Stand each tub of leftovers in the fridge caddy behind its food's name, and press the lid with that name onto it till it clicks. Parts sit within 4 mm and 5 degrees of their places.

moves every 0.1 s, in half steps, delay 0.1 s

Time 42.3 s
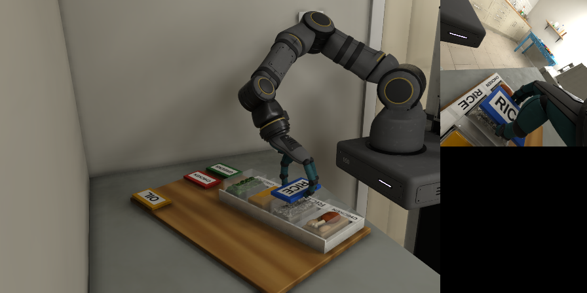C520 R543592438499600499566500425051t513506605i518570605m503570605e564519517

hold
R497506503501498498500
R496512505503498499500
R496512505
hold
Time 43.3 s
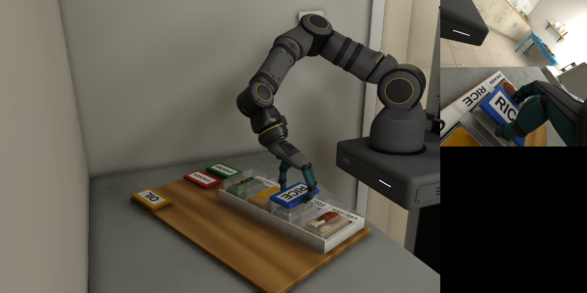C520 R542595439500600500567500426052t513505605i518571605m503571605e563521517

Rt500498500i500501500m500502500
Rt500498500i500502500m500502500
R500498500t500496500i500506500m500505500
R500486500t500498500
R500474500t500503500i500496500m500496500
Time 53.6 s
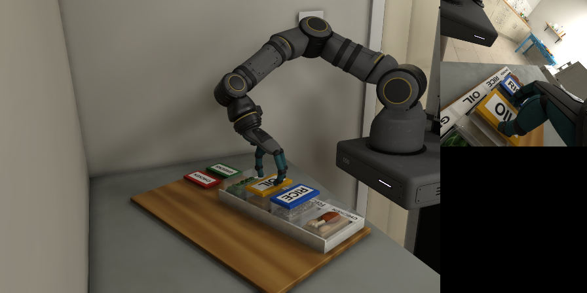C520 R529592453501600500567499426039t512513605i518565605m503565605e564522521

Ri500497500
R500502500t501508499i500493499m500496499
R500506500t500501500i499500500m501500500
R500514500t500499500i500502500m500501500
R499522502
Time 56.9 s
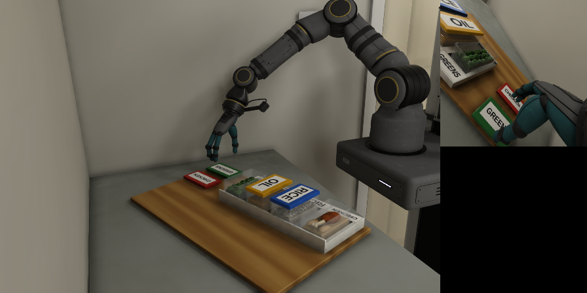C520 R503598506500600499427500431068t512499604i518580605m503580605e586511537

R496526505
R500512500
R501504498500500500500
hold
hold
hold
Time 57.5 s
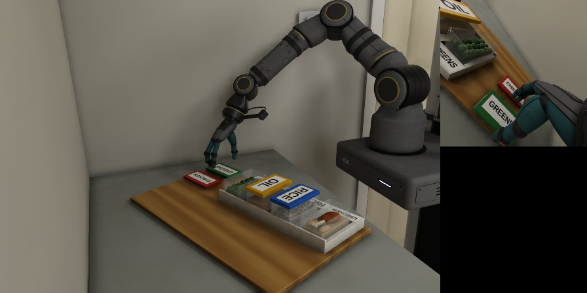C520 R502603507500600500425500434068t512499604i518580605m503580605e584513537

hold
R501506498
R501512498
R501524498
R499534497t500503500i500496500m500497500
R499532497t500509500i500494500m500492500
R500524500t500506500i500494500m500495500
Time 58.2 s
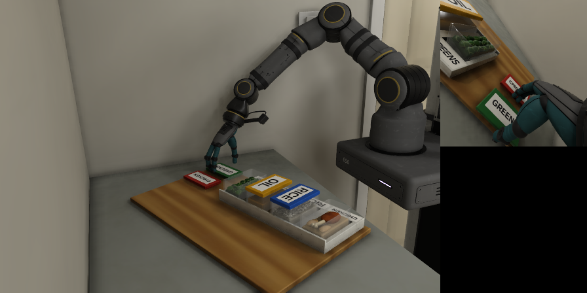C520 R502606507500600500425500434067t512499604i518579605m503579605e583515538

Rt500505500i500494500m500495500
R500504500t500501500i500498500m500499500
Rt501510500i500493500m500496500
Rt501523497i499486499m500493499
Rt502532494i499480498m500489498
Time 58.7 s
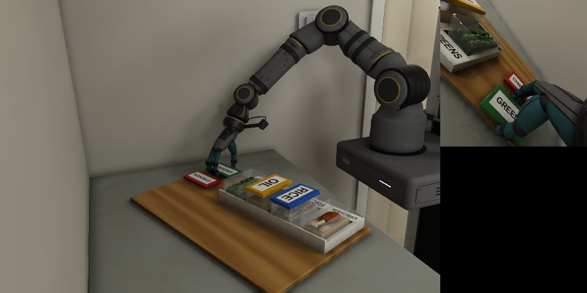C520 R502610507500600500425500434052t513507604i518571605m504572605e582517539

R498498499t502527495i499483498m500491498
R501490496500496500500t502524496m500490498
R503476491500490500500t501520497i500486499m500492499
R509446473500472500500t501516498i500488499m500494499
R514418458500452500500t501513499i500491500m500495500
R520406441500432500500t500512499i500492500m500496500
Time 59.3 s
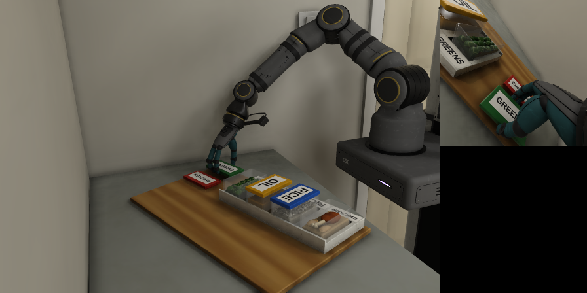C520 R503605505500600500430500429051t513508604i518571605m503571605e583515538

R525416432500422500500t500510500i500493500
R526442429500418500500
R526470429501416498500t501515499i500490499m500494499
R527490427499416497500t501519498i499488499m500493499
R527498427499416497500t501522497i499487499
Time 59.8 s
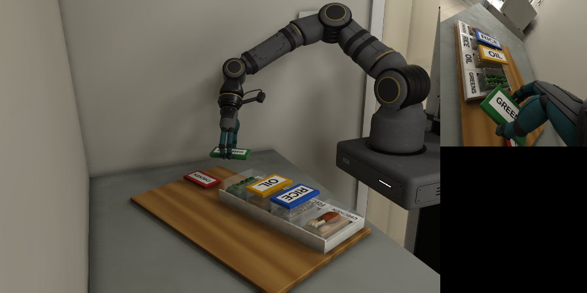C520 R508590490499600501480500402051t512507605i518571605m503571605e581515537

R527498427500416500500
R526500429500416500500t501520497
R524500430500420500500t501519498i500488499
R522500436500428500500t501518498
R517504451500446500500t501517498i500489499m501494499
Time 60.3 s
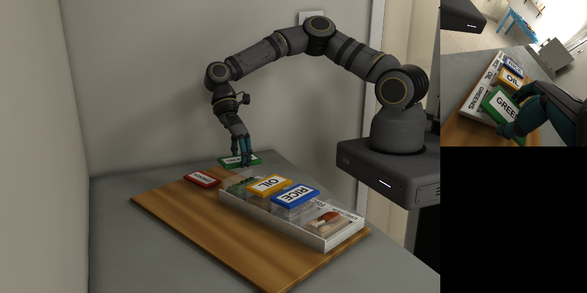C520 R514590474500600500543500410051t512508605i517571605m503571605e568523529

R512510470500466500500t501516498
R506514487500484500500
R501516496i500490499
Rm500495499
Rt501515498
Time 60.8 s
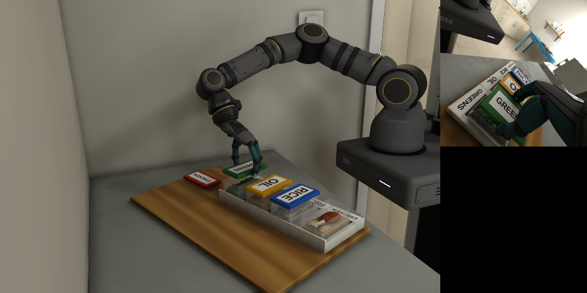C520 R516592467500600500566500424051t512507604i518571605m504571605e563527523

hold
R500500500t501515499i499491500
Rt501514499
R500502500i499492500m500496500
R499508502501500496500
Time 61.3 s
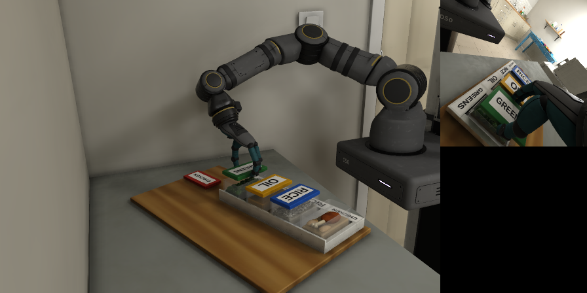C520 R516593467500600500565500424051t512507604i518571606m504571605e563527523

R499512504502500494500t501515499i500491499m500495499
R499512504i500490499m500494499
hold
R499504502
R500506500t501511500i500493500m500496500
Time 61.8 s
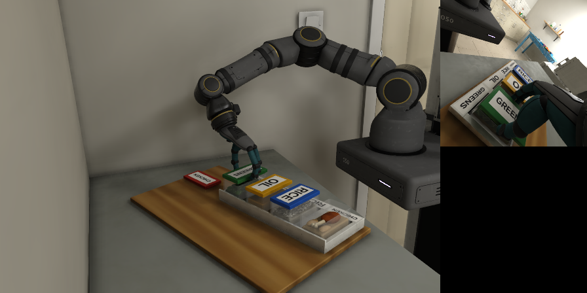C520 R516595468502600501565499424051t512507604i518570605m504571605e562528522

R500508500t500504500i500498500m500499500
R500508500t500499500i500501500m500501500
R500506500t500499500i500501500m500501500
Rt500498500i500502500m500502500
Rt500498500i500502500m500503500
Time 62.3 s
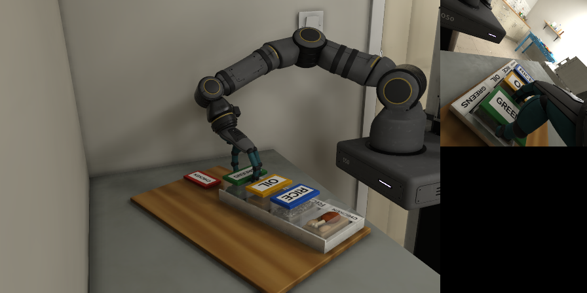C520 R516596468502600501565499424054t512505604i518572605m504572605e561529522

R500498500t500495500i500505500m500505500
R500484500t500497500
R500472500t501504500i500497500m500497500
R500474500t501511500i500489500m500489500
R500484500t500512500i500489500m500488500
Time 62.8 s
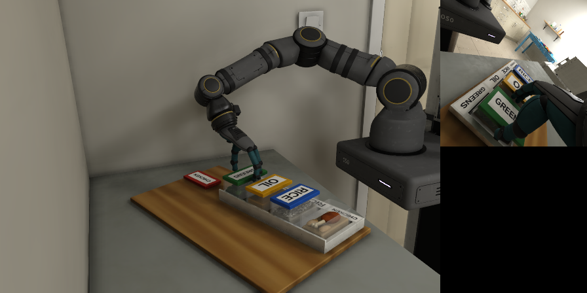C520 R516594468502600501565499424061t512502604i518576606m504576605e562528522

R500492500499500502500t500504500i500499500m500499500
R500496500499500504500t501514498i499492499m500496499
Rt500502500i500496500m500496500
Rt500503500m500497500
R500502500t501513498i500490498m500493499
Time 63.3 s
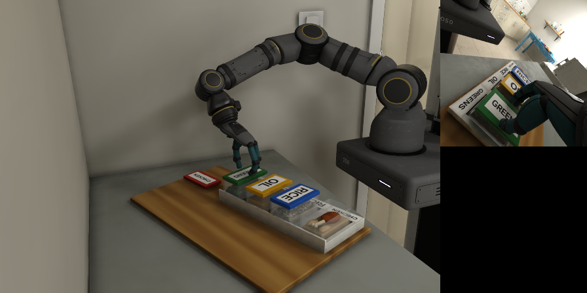C520 R516592468500600500565500424033t513518604i518563605m504565605e563527523

R500506500t500499500i500501500m500499500
R500514500i500503500
R500522500
R500522500
R499524502t499497501
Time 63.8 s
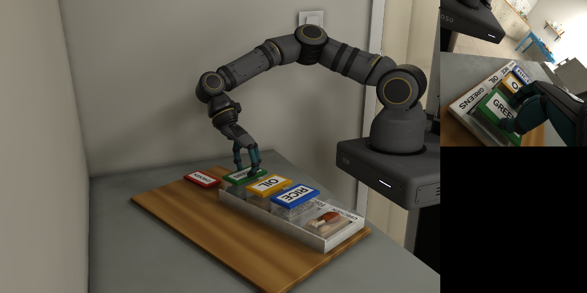C520 R516593468500600500565500424031t513518604i518561605m504562605e562527523

Rt499497501i500503501m500502501
Rt499496501m500503501
Ri500504501
hold
Rt500495501m500504501
R497520501i500505501
R497510501t500494501e498510506
R497498501t500491501i500508501m500507501
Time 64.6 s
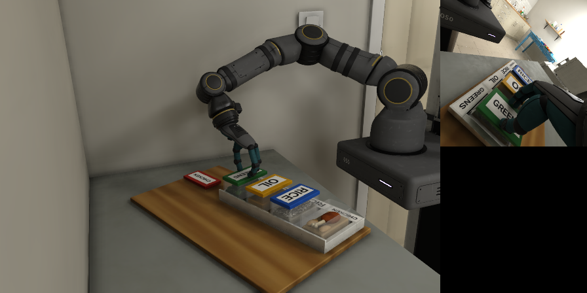C520 R516594468500600500565500424031t513518604i518561605m504562605e562527523

R497488503500502500500t499484501i500515501m500513501
R494480506500510500500t500478499i500522499m500519500
R482480517500528500500t500486499i500515499m500515499
R467488529500550500500t500495499i500505499m500506499
R455496540500568500500t500501500i500498500m500499500
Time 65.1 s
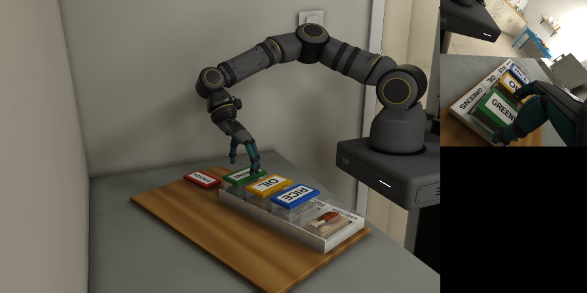C520 R514591470500600501557500418073t513497604i518583605m503582605e563527524

R449500544500576500500
R446500547499582502500
R445500549499582502500
R445500549499584502500
R446500547500584500500
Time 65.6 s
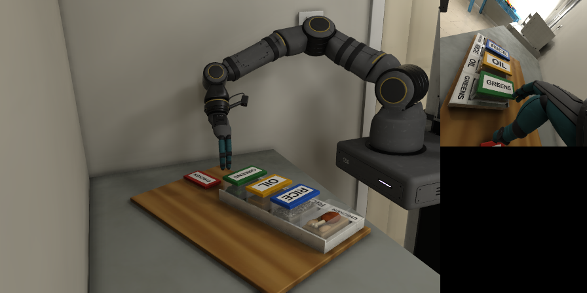C520 R503591480500600500500500400069t512498604i518580605m503580605e570522530

R446502547500584500500
R446508547499582502500
R449524546499578502500
R452540543499572502500
R464550530500554500500
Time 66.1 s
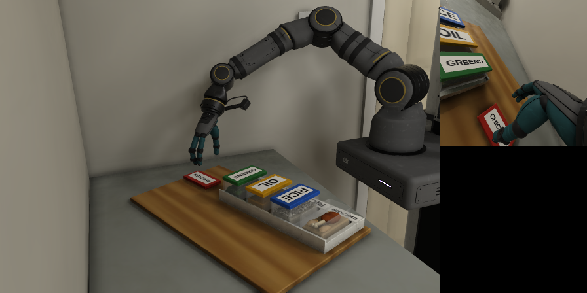C520 R491593490501600500441500419069t512499604i518580605m503580605e574517531

R477554518502534501500
R489542507502516501500
R495528503
R499514502
hold
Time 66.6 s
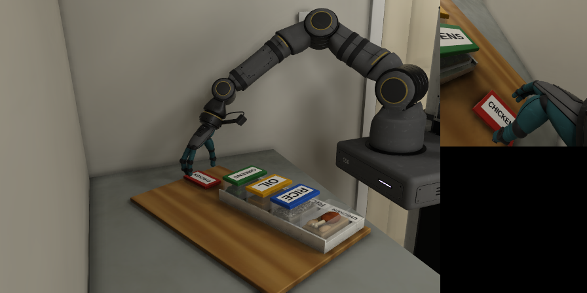C520 R487603494501600500425500434069t512499604i518580605m503580605e571518528

hold
hold
R501504498
R501512496499502502500
R501524496
R501534498t500503500i500496500m500497500
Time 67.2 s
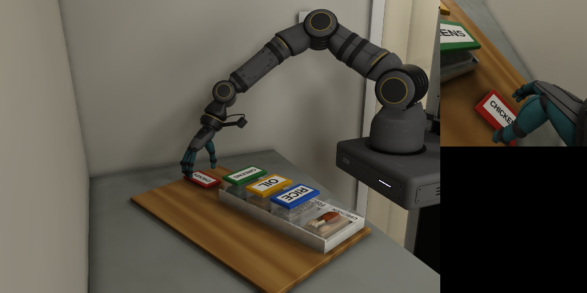C520 R487604494500600500425500434069t512499604i518580605m503580605e571518529

R501532498t500509500i500494500m500492500
R500522500t500505500i500494500m500493500
R500512500t500505500i500494500m500495500
Rt500505500i500494500m500496500
Rt500510500i500494500
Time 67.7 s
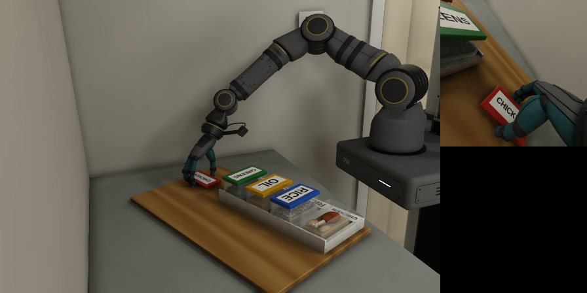C520 R487610493500600500425499434054t513505604i518572605m504572605e570521529

Rt501522498i500487500m500493499
Rt502531494i500481498m500490498
R500498500t502526496i500484498m500491498
R500490500t502524496i499484498m500490498
R500476500t502521497i499486499m500491499
R501444498t501519498i499488499m500493499
R504418495501496498500t501517498i500489499
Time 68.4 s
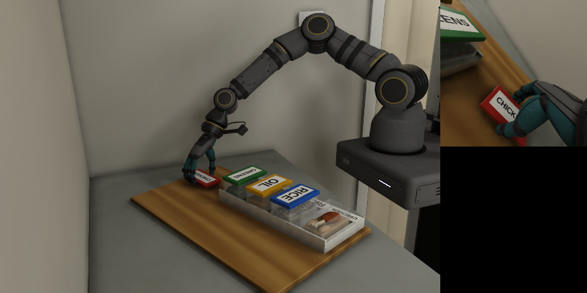C520 R487608493499600500425499434050t513508605i517571605m503571605e570520529

R522406478501486498500t501516498m500494499
R544416456500472500500t501515498i500490499
R573444428500452500500e533472509
R593472405500436500500t500515499i500491499m500495499e523486512
R607490390501428498500t500514499e513496511
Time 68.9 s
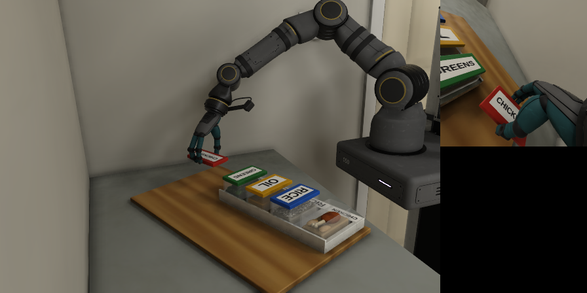C520 R494591486499600500436500424051t513507604i518570605m503571605e577511528

R613498384500424500500
R614500382498424499500i500492500
R615500385499424497500
R615500385499424497500
R615500385499424497500
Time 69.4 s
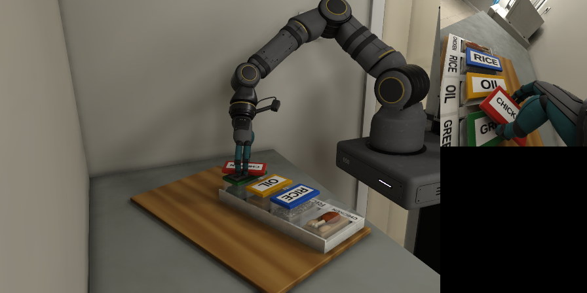C520 R518590461499600500487500401051t512507604i518571605m503571605e578511528

R613500384498424499500
R613500384500424500500t501515499i499491499
R610498387500426500500
R603500396500432500500
R580504419499448497500
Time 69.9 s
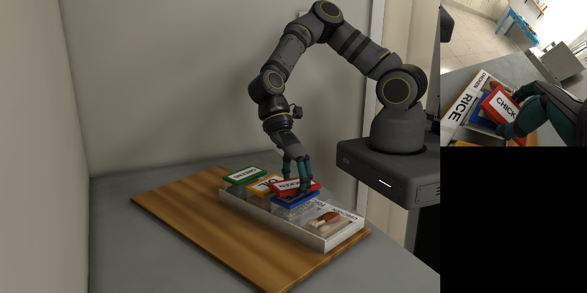C520 R544590435499600500544501410051t512507604i517570605m503571605e569513518

R553508448499466497500
R525512475498482499500
R510516491
R503512499
hold
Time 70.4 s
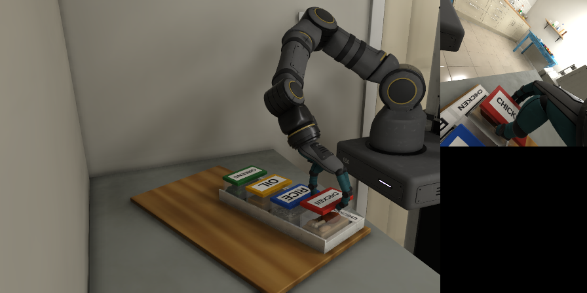C520 R555592423500600500566500425051t512507604i517570605m503571605e563517509

hold
hold
R497508501501500498500
R497514503503500497500
R497516503503500497500
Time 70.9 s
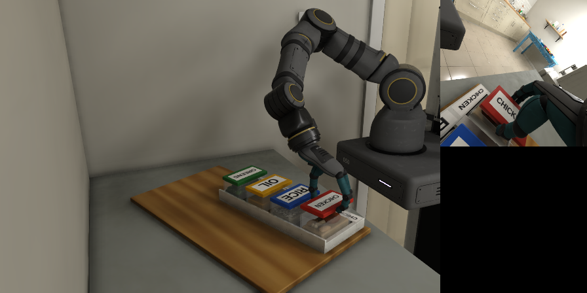C520 R555593424500600500566500425051t512507604i517570605m503571605e563517509

R497512501t500511500i500494500m500496500
R498510499t500504500i500498500m500499500
R500508500t500499500i500501500m500501500
R500506500t500499500i500501500m500501500
Rt500498500i500502500m500502500
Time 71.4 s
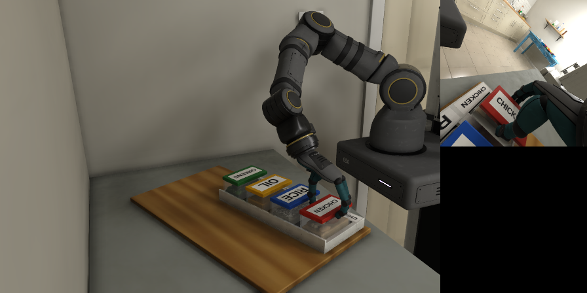C520 R555596424501600501566500425054t512505604i517572605m503572605e562519508

Rt500498500i500502500m500503500
R499496502t500496500i500505500m500505500
R499484502t500497500
R499474502t500504500i501496500m500496500
R500474500t500511500i501489500m500489500
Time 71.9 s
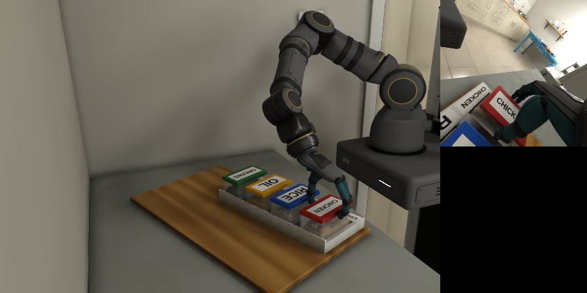C520 R555595424501600501566500425062t512502604i517576605m503577605e562518508

R500484500t500512500i500488500m500488500
R498492499t500503500i500498500m500499500
R498498499499502502500t501513498i500492499m500496499
Rt500502500i500497500m500497500
Ri500499500m500499500
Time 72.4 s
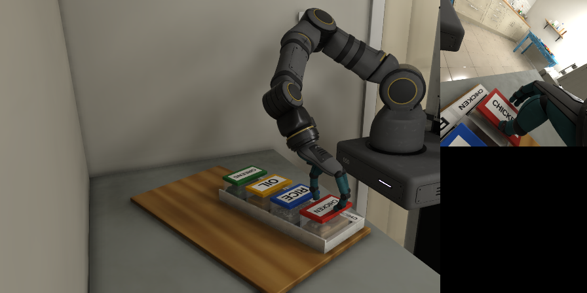C520 R555592424501600501566500424035t513516604i518563605m503566605e563517508

Rt501510498i500493499m500495499
R500504500t500500501i500501500m500499500
R500514500t500498500i500502500
R500522500
R499522502t500497500
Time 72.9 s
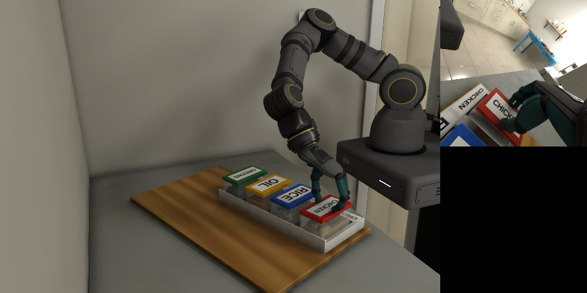C520 R555593423500600501565500424032t513518604i518562605m503562605e563517508

R497524501
Rt500497501i500502501
Ri500503501
Rt500497501m500502501
Rt500496501
Ri500504501
Rm501502502
R497514501t500495501i499505502m501503502
R497500503t500492501i499508501m501506502
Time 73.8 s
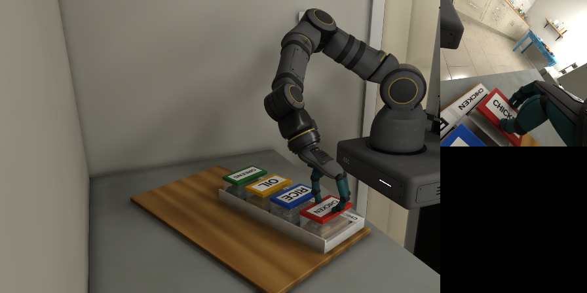C520 R555594423500600501565500424032t513517604i518561605m503562605e563517508

R501466504t500484500i499516500m501513501
R506428508t500479499i499523499m501519501
R522394522i500517499m500518499
R537388540t500487499i501512499m499515499
R548406550t500492499i501506499e563456557
